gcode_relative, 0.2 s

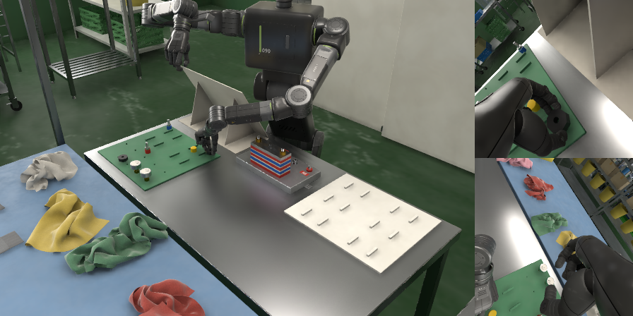R 399 -238 387, 0 0 -100, 98 18 0, 16, tips 17 25 106, 17 69 108, 7 43 74, -10 40 66, -21 39 60. L 341 -177 31, 0 0 -100, 53 84 0, 32, tips 15 -23 124, 24 -70 125, 6 -70 125, -10 -40 60, -21 -40 55. Base. Camera 1729 618 968, -77 -37 -52, -43 90 -2

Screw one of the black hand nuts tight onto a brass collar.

T1 G91 G1 X0.0 Y0.0 Z0.0 A0.0 B0.0 C0.0 S16.7
T2 G91 G1 X0.4 Y0.1 Z16.3 A0.0 B0.0 C0.0 S16.6
T2 M100 (thumb) -0.1 -1.1 -0.4
T2 M100 (ring) 0.1 -0.4 -1.3
T2 M100 (little) -0.2 -0.6 -1.3
